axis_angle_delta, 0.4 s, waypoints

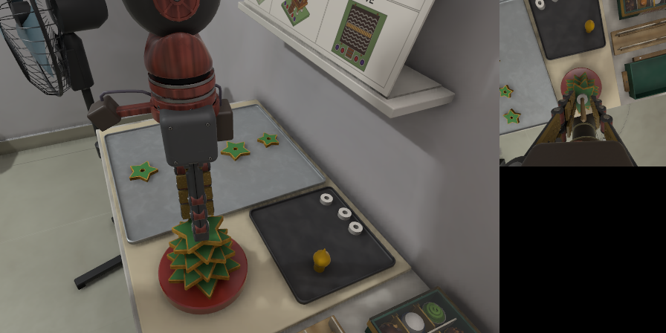R 590 -111 151, 1 -4 -100, -20 -98 3, 31. Camera 518 -402 497, 34 68 -65, 91 -41 4

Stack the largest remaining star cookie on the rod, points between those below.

position: 3.1 -0.3 2.0; gripper: 7.0
